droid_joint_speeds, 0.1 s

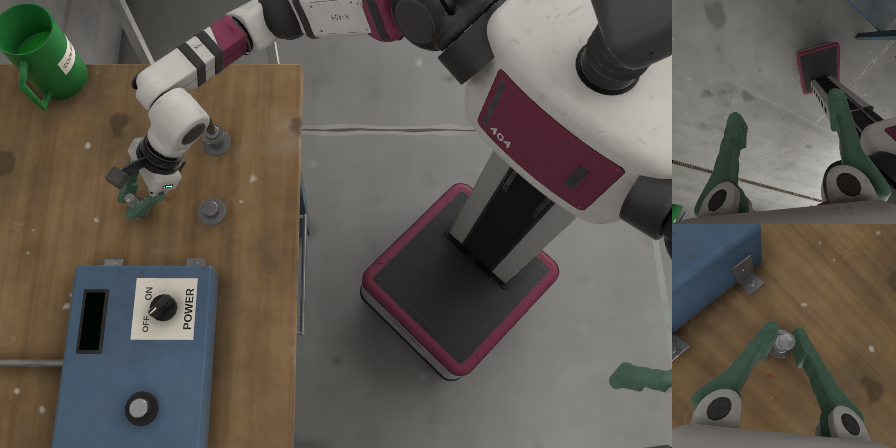R joints 10 52 84 -137 57 13, 512 -439 48, 63 -14 -76, -22 -98 0, 15. L joints 14 135 117 -43 84 -157, 271 287 367, 0 0 -100, 0 -100 0, 100. Torso joints 838. Camera 516 66 1050, -21 -23 -95, -71 70 -1

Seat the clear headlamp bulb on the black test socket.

[0.06, 0.18, 0.14, 0.18, 0.16, 0.01, 1.00, 0.01, -0.01, 0.00, -0.01, 0.01, 0.01, 0.00, 0.001]
